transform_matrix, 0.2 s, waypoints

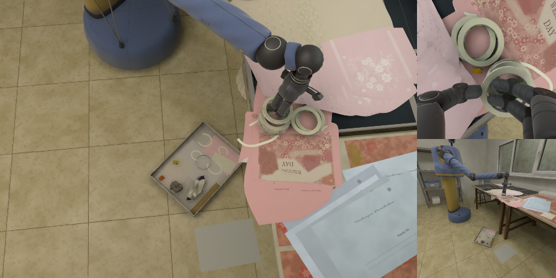R 1057 -231 801, -1 0 -100, -4 -100 0, 11, tips 0 -19 158, 15 18 159, -15 12 160. Camera 1172 -807 1894, -20 28 -94, 78 63 2
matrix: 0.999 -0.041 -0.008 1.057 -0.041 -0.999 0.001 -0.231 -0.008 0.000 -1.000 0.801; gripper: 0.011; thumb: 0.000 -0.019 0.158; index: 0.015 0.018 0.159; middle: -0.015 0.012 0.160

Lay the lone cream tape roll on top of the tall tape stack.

matrix: 0.999 -0.045 0.001 1.062 -0.045 -0.999 -0.002 -0.237 0.002 0.002 -1.000 0.787; gripper: 0.000; thumb: 0.000 -0.013 0.155; index: 0.015 0.013 0.157; middle: -0.015 0.007 0.156
